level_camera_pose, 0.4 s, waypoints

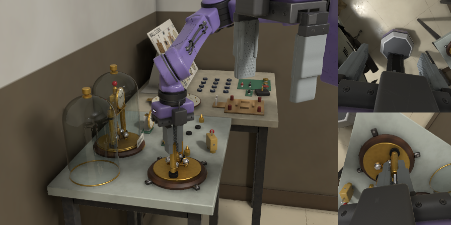R 2 443 870, 0 100 -1, -90 0 -44, 14. L 121 136 446, 0 100 0, -44 0 90, 94. Base. Camera 551, -1 37 93, 100 2 0
R501611467500600499410500456014 L530534361500600500456500590094 B500500500

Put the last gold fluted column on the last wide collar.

R500611468499600500421500561000 L530534362
